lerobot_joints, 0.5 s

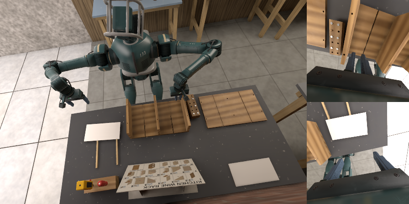R joints 123 78 -96 112 -72 111 38, 355 -374 279, 0 1 -100, -1 -100 -1, 89. L joints 119 60 -110 120 -75 88 57, 384 245 193, 0 0 -100, 1 -100 0, 17. Torso joints 352. Base. Camera 888 86 1105, -49 -1 -87, 14 99 -8
{"right_j1.pos": 122.9, "right_j2.pos": 77.6, "right_j3.pos": -96.0, "right_j4.pos": 111.6, "right_j5.pos": -72.3, "right_j6.pos": 111.2, "right_j7.pos": 37.9, "right_grip.pos": 81, "left_j1.pos": 119.5, "left_j2.pos": 59.5, "left_j3.pos": -110.0, "left_j4.pos": 119.5, "left_j5.pos": -74.5, "left_j6.pos": 87.8, "left_j7.pos": 57.5, "left_grip.pos": 15, "t1.pos": 351.6, "forward.pos": 0.0, "left.pos": 0.0, "turn_left.pos": 0.0}

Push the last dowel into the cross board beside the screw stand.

{"right_j1.pos": 122.8, "right_j2.pos": 77.7, "right_j3.pos": -96.0, "right_j4.pos": 111.7, "right_j5.pos": -72.4, "right_j6.pos": 111.1, "right_j7.pos": 37.9, "right_grip.pos": 81, "left_j1.pos": 116.1, "left_j2.pos": 70.9, "left_j3.pos": -115.8, "left_j4.pos": 110.6, "left_j5.pos": -82.5, "left_j6.pos": 86.0, "left_j7.pos": 37.9, "left_grip.pos": 15, "t1.pos": 352.0, "forward.pos": 0.0, "left.pos": -0.2, "turn_left.pos": 0.0}
